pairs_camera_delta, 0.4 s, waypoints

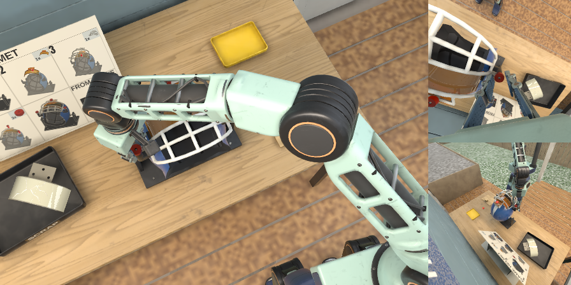R -178 12 1019, 0 31 95, -42 86 -28, 31. Base. Camera 1976, 0 -31 -95

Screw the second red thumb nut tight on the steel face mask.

position x=+0 y=+0 z=-1 rotation rx=+0.0 ry=-11.6 rz=-35.3 grip=+8 | base forward=+0 left=+0 turn_left=+0.0
